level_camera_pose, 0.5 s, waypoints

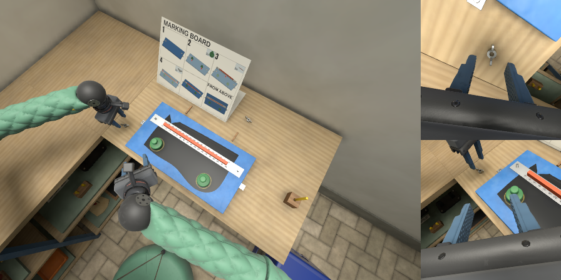R -263 618 152, -35 57 75, 91 0 42, 55. L -421 761 379, 0 100 0, -29 0 -96, 44. Camera 820, -2 94 35, 100 2 0
R434654288465557575591500542055 L395690345500600500471500404044

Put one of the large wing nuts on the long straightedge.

R434655288 L395702344500600500473500404044
